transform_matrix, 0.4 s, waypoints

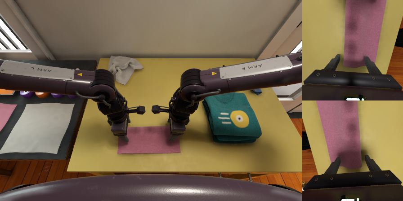R 370 -87 824, -3 11 -99, 100 0 -3, 77. L 368 105 824, -3 -10 -99, -100 0 3, 78. Base. Head 0 56. Camera 127 0 1417, 55 0 -83, 0 -100 0
right matrix: 0.006 0.999 -0.033 0.370 0.994 -0.003 0.105 -0.087 0.105 -0.034 -0.994 0.824; gripper: 0.077
left matrix: 0.005 -0.999 -0.033 0.368 -0.995 -0.001 -0.104 0.105 0.104 0.034 -0.994 0.824; gripper: 0.078
base: 0.000 0.000 0.000
head: 0.000 0.979

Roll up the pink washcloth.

right matrix: 0.008 0.999 -0.052 0.372 0.994 -0.003 0.105 -0.087 0.105 -0.052 -0.993 0.796; gripper: 0.074
left matrix: 0.007 -0.999 -0.052 0.367 -0.995 -0.001 -0.104 0.106 0.104 0.052 -0.993 0.796; gripper: 0.074
